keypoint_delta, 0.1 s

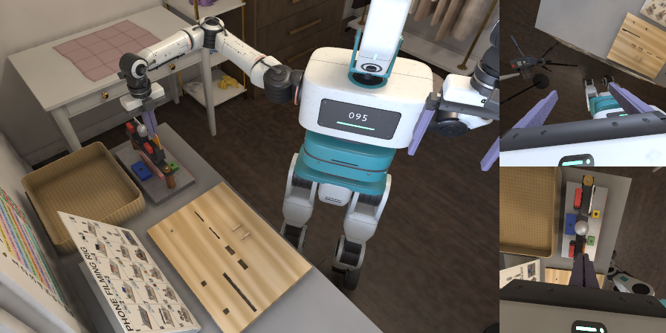R -336 810 882, 1 100 0, 77 0 64, 2. L 398 516 490, 0 100 0, -95 0 32, 128. Base. Camera 1052, -1 75 67, 100 1 0

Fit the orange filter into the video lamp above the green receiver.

R500504500503500503497500497 B500500500
